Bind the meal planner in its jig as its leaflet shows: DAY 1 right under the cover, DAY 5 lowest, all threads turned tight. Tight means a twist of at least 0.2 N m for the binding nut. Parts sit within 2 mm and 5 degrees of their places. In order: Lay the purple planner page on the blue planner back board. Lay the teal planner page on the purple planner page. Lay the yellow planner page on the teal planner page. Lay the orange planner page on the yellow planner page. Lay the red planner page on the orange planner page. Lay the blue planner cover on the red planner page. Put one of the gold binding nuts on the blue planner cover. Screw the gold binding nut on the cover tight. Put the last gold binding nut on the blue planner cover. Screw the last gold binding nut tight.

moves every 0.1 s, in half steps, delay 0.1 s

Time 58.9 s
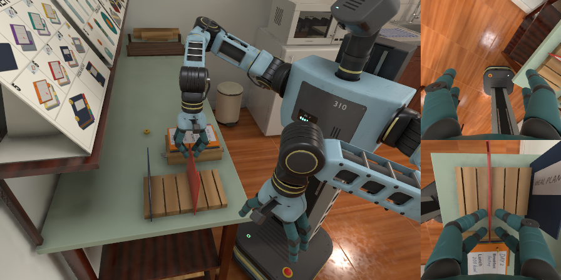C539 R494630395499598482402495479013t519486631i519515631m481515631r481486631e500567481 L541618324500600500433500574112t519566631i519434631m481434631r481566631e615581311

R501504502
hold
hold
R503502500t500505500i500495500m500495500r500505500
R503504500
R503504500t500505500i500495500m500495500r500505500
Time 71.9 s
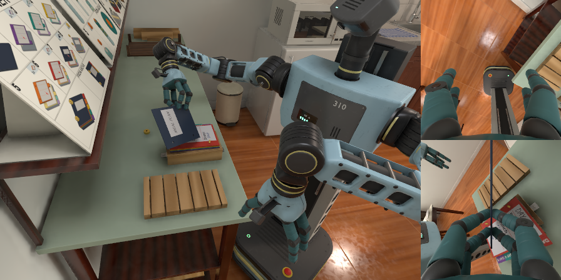C539 R485618439531557424433570525000t519495630i519507631m481507630r481494630e529620514 L541618324500600500433500574112t519566631i519434631m481434631r481566631e615581311

R577548569463552437500
R576548564465550440500
R568552555468546443500t500520489i500470479e661558479
R557558543469542448500e644538472
R540568526472536455500
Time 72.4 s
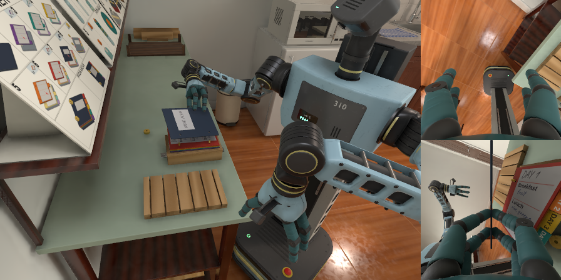C539 R499628451516523404478595520000t519495630i519507631m481507630r481494630e564638511 L541618324500600500433500574112t519566631i519434631m481434631r481566631e615581311

R525572511476532463500
R514554501484520475500
R507530499
R503508500499502496500
hold
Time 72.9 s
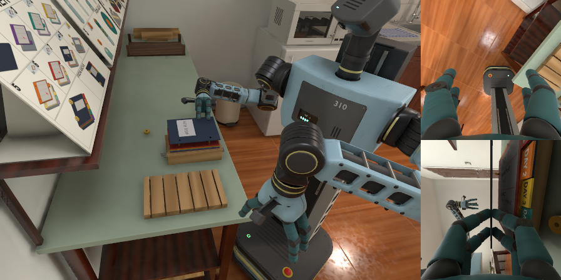C539 R502638453504510401498599510000t519495630i519507631m481507630r481494630e576642505 L541618324500600500433500574112t519566631i519434631m481434631r481566631e615581311

R503498500
hold
R503502500501500502500
R502506499505502503500
R500510497507502505500
R502510499508500504500
